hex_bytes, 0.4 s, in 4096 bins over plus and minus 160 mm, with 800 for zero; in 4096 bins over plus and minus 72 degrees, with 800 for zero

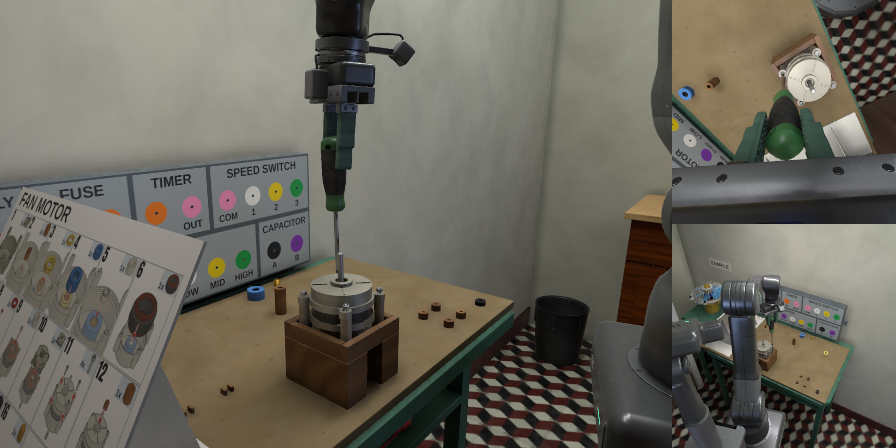R 1 68 640, -5 100 -3, 39 -1 -92, 32. Base. Camera 381, 0 24 97, 100 1 0

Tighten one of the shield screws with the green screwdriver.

80680580184C7EBD87C93800800800
